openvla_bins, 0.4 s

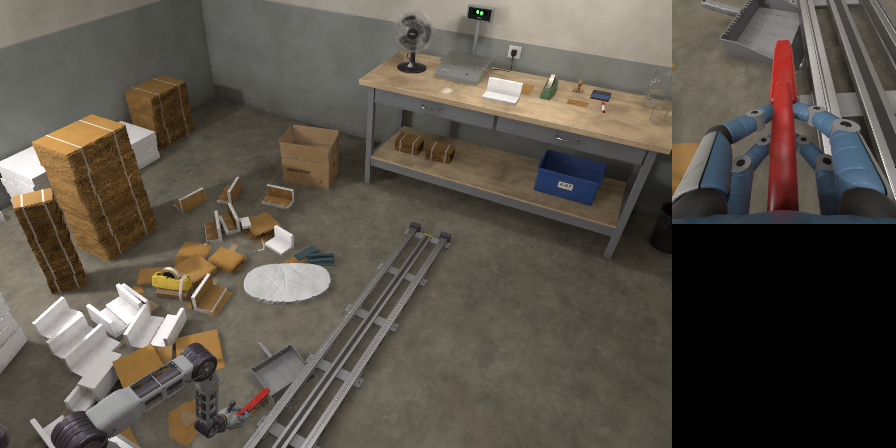R -423 854 2253, 37 18 91, 85 33 -42, 15, tips 17 -16 146, 18 15 146, -18 4 145, -18 -5 146. Base. Camera 2169, 0 -79 -61

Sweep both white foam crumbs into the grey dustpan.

146 141 130 137 127 127 0 128 128 128 128 128 128 128 128 128 128 128 128 128 128 128
